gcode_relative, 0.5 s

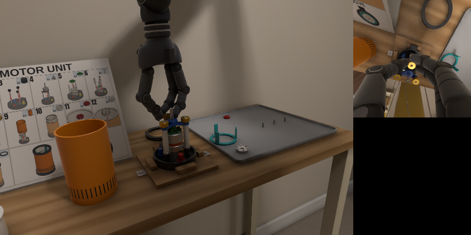R 587 -65 134, 0 -1 -100, -11 -99 1, 9, tips 0 -20 175, 15 4 172, -15 20 178. Base. Camera 163 308 307, 68 -66 -32, -71 -70 -7

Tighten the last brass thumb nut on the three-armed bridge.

G91 G1 X-1.3 Y5.4 Z-0.5 A0.2 B0.3 C45.5 S11.9
M100 (thumb) 0.0 -4.3 1.9
M100 (index) 0.0 11.9 6.0
